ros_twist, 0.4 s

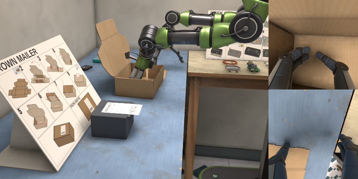R 421 -292 832, -22 -12 -97, -95 -21 24, 126, tips 0 -73 146, 12 74 146, -12 74 147. L 564 51 822, 36 7 -93, -18 -97 -14, 15, tips 0 15 145, 12 -17 147, -12 -17 147. Base. Camera 430 1221 1252, 10 -93 -35, -99 -11 -1

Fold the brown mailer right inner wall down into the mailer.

right_twist: {linear: {x: 0.001, y: 0.000, z: -0.001}, angular: {x: 0.00, y: 0.00, z: 0.00}}
right_gripper: {position: 0.126}
right_thumb: {thumb_x: 0.000, thumb_y: -0.006, thumb_z: -0.001}
right_index: {index_x: 0.000, index_y: 0.000, index_z: 0.000}
right_middle: {middle_x: 0.000, middle_y: 0.000, middle_z: 0.000}
left_twist: {linear: {x: -0.001, y: -0.001, z: 0.001}, angular: {x: 0.00, y: 0.00, z: 0.00}}
left_gripper: {position: 0.032}
left_thumb: {thumb_x: 0.000, thumb_y: 0.007, thumb_z: -0.002}
left_index: {index_x: 0.000, index_y: 0.000, index_z: 0.000}
left_middle: {middle_x: 0.000, middle_y: 0.000, middle_z: 0.000}
cmd_vel: {linear: {x: 0.000, y: 0.000}, angular: {z: 0.000}}
